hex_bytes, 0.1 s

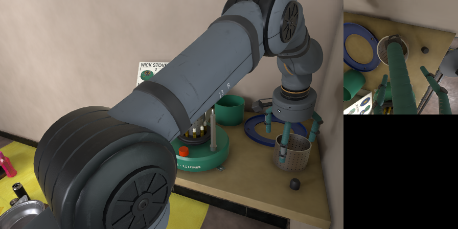R 323 426 537, 14 97 19, 45 11 -89, 128. Base. Camera 523, -5 46 88, 99 11 0

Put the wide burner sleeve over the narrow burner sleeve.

823825813800800800000800800800
